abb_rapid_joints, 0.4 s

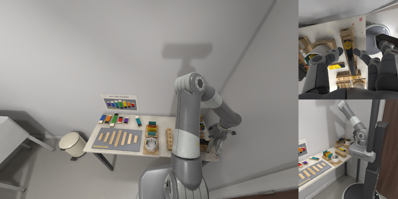R joints 8 49 -59 118 43 58 87, 326 -389 156, 0 0 -100, -91 42 0, 29, tips 0 -28 175, 30 99 175, 0 24 178, -30 99 175. Torso joints 866. Base. Camera 23 144 922, 73 -10 -67, -13 -99 0
MoveAbsJ [7.7,48.8,-59.3,117.9,42.6,57.9,87.4], vmax, fine, tool0;
g_MoveTo 28.7;
Set_thumb [0.0,-27.6,175.3];
Set_index [30.3,98.9,174.5];
Set_middle [0.0,24.3,178.0];
Set_ring [-30.3,98.8,174.8];
Set_torso [866.3];
Set_base [0.0,0.0,0.0];

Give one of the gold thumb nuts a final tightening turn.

MoveAbsJ [-4.9,39.0,-59.8,128.1,39.1,50.0,78.4], vmax, fine, tool0;
g_MoveTo 32.0;
Set_thumb [0.0,-28.6,175.3];
Set_index [30.3,122.1,159.3];
Set_middle [0.0,26.1,178.0];
Set_ring [-30.3,122.0,158.7];
Set_base [-0.1,0.0,0.0];
